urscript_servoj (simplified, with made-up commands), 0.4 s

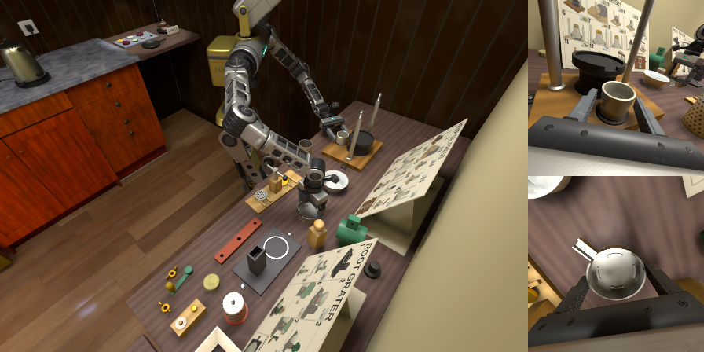R joints 89 78 -122 80 -84 59 -43, 372 -533 27, 0 0 -100, 68 -73 0, 96. L joints 41 20 -81 76 -138 -11 5, 491 -100 51, 49 -86 -13, -87 -49 0, 65. Torso joints 442. Base. Camera 341 -1164 846, -15 68 -72, 98 18 -4
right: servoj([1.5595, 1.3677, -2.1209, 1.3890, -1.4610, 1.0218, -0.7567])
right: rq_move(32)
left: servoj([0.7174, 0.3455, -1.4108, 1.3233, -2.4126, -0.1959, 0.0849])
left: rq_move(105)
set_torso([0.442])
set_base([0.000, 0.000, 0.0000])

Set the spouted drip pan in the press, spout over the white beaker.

right: servoj([1.7019, 1.4609, -2.0421, 1.4966, -1.5309, 1.2342, -0.8159])
right: rq_move(56)
left: servoj([0.9165, 0.4188, -1.3466, 1.6571, -2.3943, 0.4514, 0.0261])
set_base([0.000, 0.000, 0.0005])
